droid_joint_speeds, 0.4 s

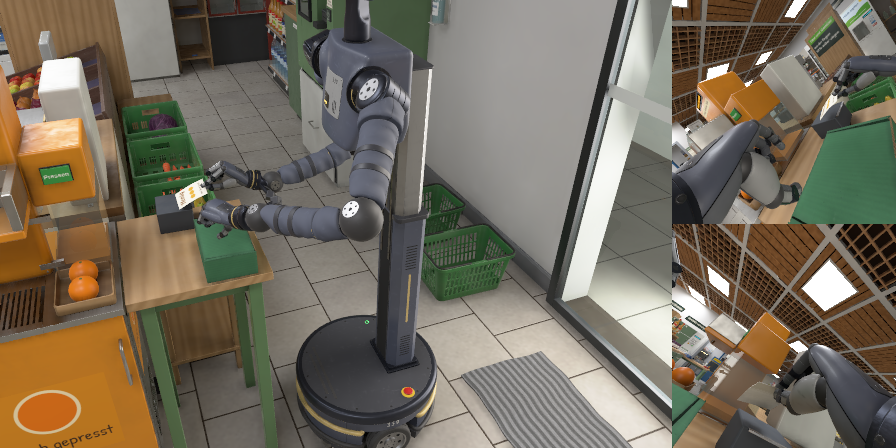R joints -22 1 -5 99 10 32 -11, 481 -194 147, 95 -2 -32, 32 -1 95, 0, tips 15 38 124, 17 48 125, 6 44 68, -10 40 61, -21 40 55. L joints 43 52 -79 107 -10 -5 66, 501 68 157, 34 -45 -82, -49 66 -57, 36, tips 15 -12 124, 15 -82 125, 6 -44 74, -10 -40 66, -21 -39 60. Torso joints 870. Base. Camera 620 1450 1017, -28 -80 -54, -94 33 -1

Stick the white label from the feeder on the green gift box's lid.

[0.01, -0.12, -0.57, -0.20, 0.39, 0.42, -0.74, 1.00, 0.000, 0.000, 0.000, -0.001, 0.003, 0.001, 0.000, 0.000, -0.006, 0.000, 0.001, -0.004, -0.001, 0.001, -0.005, 0.00, -0.01, 0.00, 0.00, 0.00, 0.00, 0.00, 0.63, 0.000, 0.000, 0.000, 0.000, 0.000, 0.000, 0.000, 0.000, 0.000, 0.000, 0.000, 0.000, 0.000, 0.000, 0.000, 0.001, 0.000, 0.000, 0.000]
